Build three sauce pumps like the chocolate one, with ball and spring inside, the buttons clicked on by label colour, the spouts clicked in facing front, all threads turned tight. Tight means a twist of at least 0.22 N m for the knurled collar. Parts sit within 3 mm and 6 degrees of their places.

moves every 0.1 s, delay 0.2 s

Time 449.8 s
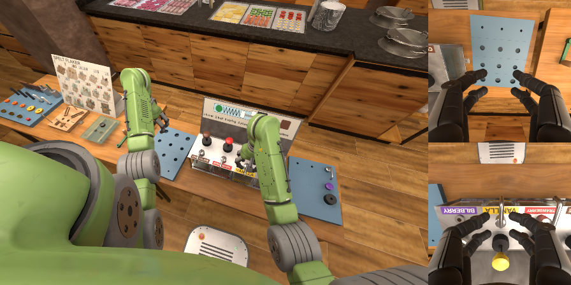C556 R537656325500600500405500530042t518472646i518530645m482529646r482472646e548615252 L433650372500600500405500532044t518530646i518470647m482470647r482530647e448606298

R553503499500493500500m500499500
R558507498500492500500e513496499
R559513498500491500500
R557518497500491499500
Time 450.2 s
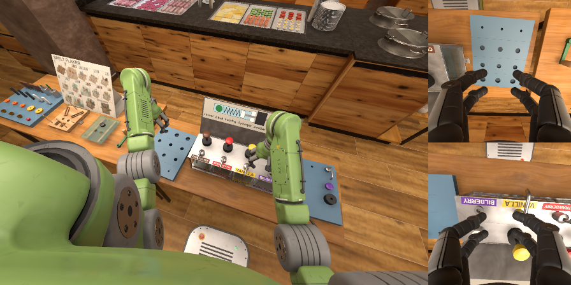C556 R556655325500600500402500520044t518470647i518530646m482530646r482470646e553614251 L433650372500600500405500532044t518530646i518470647m482470647r482530647e448606298

R556521494500491499500
R556521491501491499500
R555522485501492499500
R553522480500492499500
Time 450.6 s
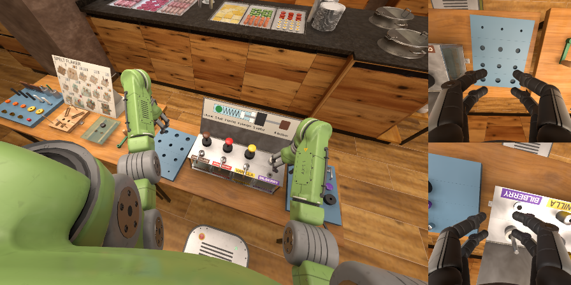C556 R581664324499600500400499506044t518470647i518530646m482530646r482470646e558617252 L433651372500600500405500532044t518530646i518470647m482470647r482530647e448606298

R552522477500491499500
R552521476500491499500
R551521475500492499500
R551521476500492499500e517502500
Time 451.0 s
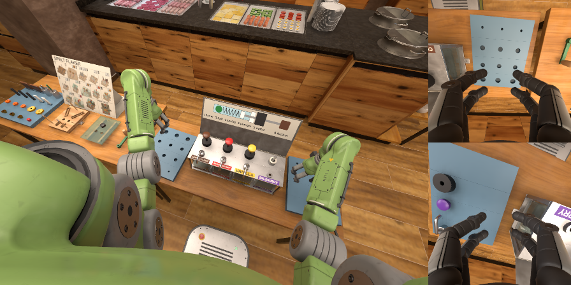C556 R604674315499600500400499493044t518470647i518530646m482530646r482470646e564620251 L433651372500600500405500532044t518530646i518470647m482470647r482530647e448606298

R550522476501491499500e519500502
R548520477501492499500
R539516481500494499500
R528511487500495498500
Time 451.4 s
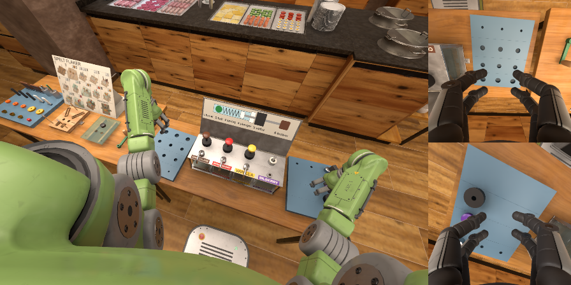C556 R626684305499600500402499481044t518470647i518530646m482530646r482470646e573620251 L433651372500600500405500532044t518530646i518470647m482470647r482530647e448606298

R517507492500497498500
R508503496500499499500
R502500498
hold
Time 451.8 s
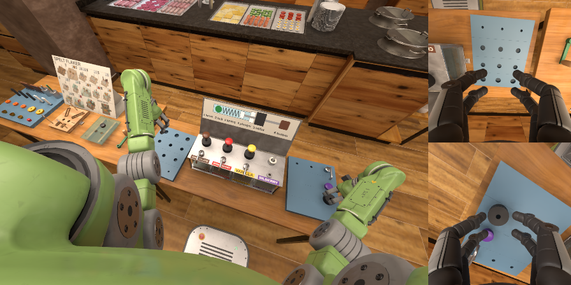C556 R637688300500600500403500475044t518470647i518530646m482530646r482470646e577620252 L433651372500600500405500532044t518530646i518470647m482470647r482530647e447606298

hold
hold
hold
hold
